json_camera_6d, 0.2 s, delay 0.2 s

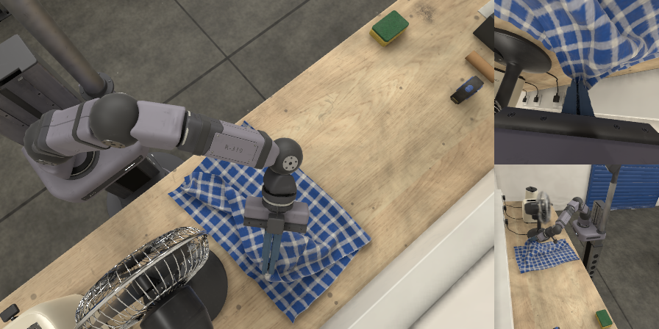R 47 231 793, -9 91 42, 99 12 -4, 3. Camera 926, 0 -26 -97
{"arm": {"position": [0.047, 0.231, 0.793], "rotation": [0.086, -0.409, 0.909, 0.992, 0.116, -0.042], "gripper": 0.003}}

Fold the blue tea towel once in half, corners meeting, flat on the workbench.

{"arm": {"position": [0.065, 0.309, 0.809], "rotation": [0.123, -0.386, 0.914, 0.983, 0.177, -0.057], "gripper": 0.005}}
